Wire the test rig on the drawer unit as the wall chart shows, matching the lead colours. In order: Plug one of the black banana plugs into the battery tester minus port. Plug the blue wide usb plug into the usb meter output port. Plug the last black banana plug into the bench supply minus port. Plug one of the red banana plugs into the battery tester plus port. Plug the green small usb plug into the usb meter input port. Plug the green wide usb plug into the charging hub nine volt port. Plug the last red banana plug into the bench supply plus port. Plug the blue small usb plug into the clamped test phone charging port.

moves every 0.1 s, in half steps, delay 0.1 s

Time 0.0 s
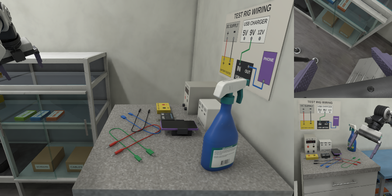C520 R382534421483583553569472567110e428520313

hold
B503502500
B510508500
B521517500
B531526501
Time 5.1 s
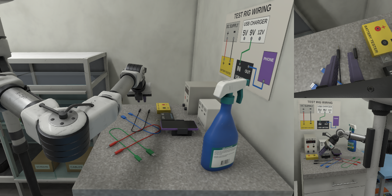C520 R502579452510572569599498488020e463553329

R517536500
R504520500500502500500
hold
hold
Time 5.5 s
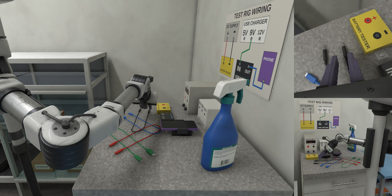C520 R506586452512571569598500483020e462555330

hold
R500500500
R500502504
R505516521500498500500
R510530540500496500500
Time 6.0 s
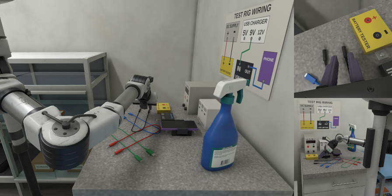C520 R506586454512571569599500483020e463556331

R511538538
R506536524500498500500
R502530511
R500524506
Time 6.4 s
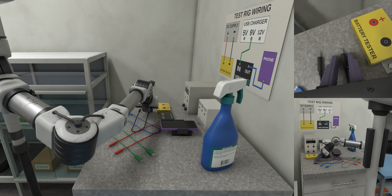C520 R508592459511571570599500485020e464558336

R500524506
hold
hold
R501516503497498501500
R501506498497498501480
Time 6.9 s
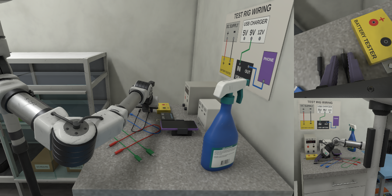C520 R508592459511570571599500485020e464559336

R501504498
hold
hold
hold
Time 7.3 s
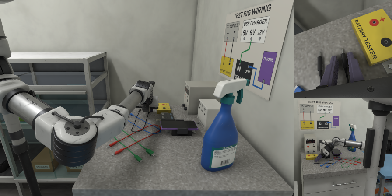C520 R508592459510570570599500486014e464559336

hold
hold
hold
hold
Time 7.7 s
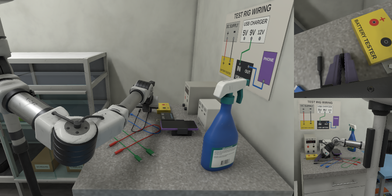C520 R508592459510570570599500486009e464559336

hold
R502478501
R504454500498496495500
R506450500491484473500
R509466499484470451500
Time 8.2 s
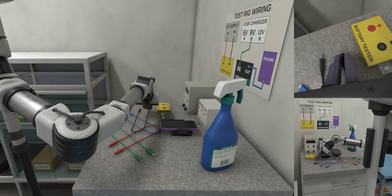C520 R508586459512572569599493490009e466554336

R511478498478460440500
R516480498476458439500
R518480498473458441500
R518480498472458440500
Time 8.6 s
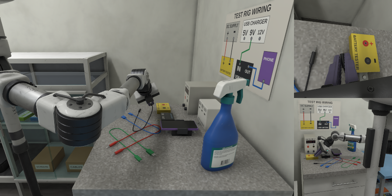C520 R511581459525574562586453522009e469543336

R520482499468456443500
R522484500466456444500
R523482500463458445500
R522482500461458446500
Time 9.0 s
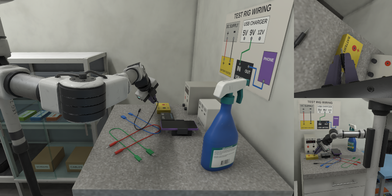C520 R515578459538575554549434557009e472530339

R522484500457458449500
R524486499457458451500
R524486499453458454500
R524484499451458455500
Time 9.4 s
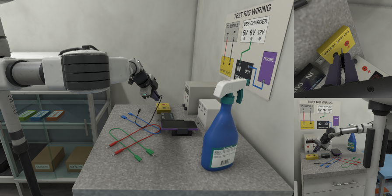C520 R520575459550574544506447584009e473517345

R523488500450458457500
R526494499449458459500
R522506498448460463500
R516516498451466466500
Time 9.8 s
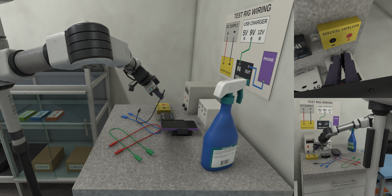C520 R525574459561572534468483593009e474505354

R507526498469480480500
R503530499488492493500
R498522499
hold
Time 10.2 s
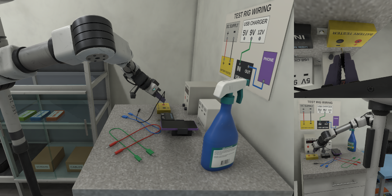C520 R526579459564571530458500591009e474504358

hold
R500500500
R503502499
R504510500
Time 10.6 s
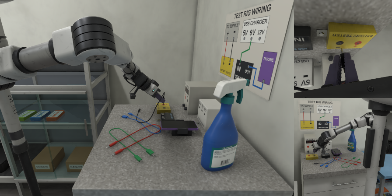C520 R525579459564571530458500591009e474504358

R504518500502500501500
R504518500
R503512499
R500508500
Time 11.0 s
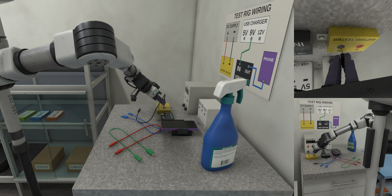C520 R526582459564571530458499591009e475507358

R497508501
R500510500
R500512500
R498512499
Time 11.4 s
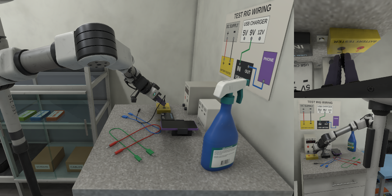C520 R526583459565570530458499591009e475508359

hold
hold
R500514500
R504522501
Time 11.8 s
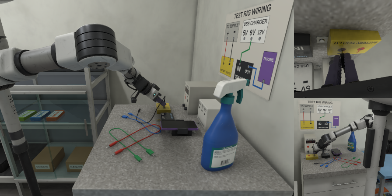C520 R526584459565570530458499591009e475508359

R504528501
R502530501
hold
R502522501
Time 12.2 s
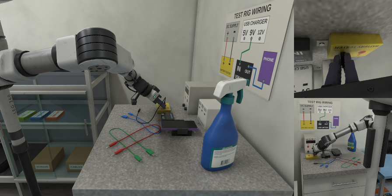C520 R527586459565569531459499591009e476510359

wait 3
R500508500
R498496499
R498494499
hold
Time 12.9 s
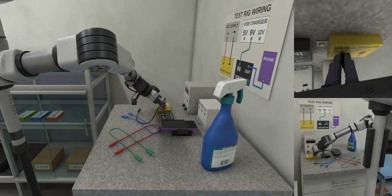C520 R527586459564570530458499591009e476509359

hold
R498494499500500500510
hold
hold
hold
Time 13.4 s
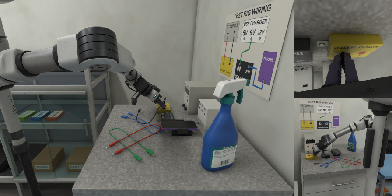C520 R527586459564571530458499591009e476509359

hold
hold
hold
hold
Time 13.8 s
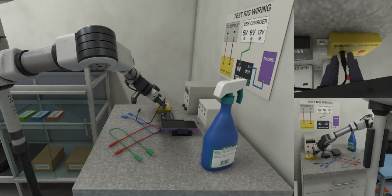C520 R527585459564571530458499591019e475509359

hold
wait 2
R485480494
R471458487501500503500
R460442482510506519500
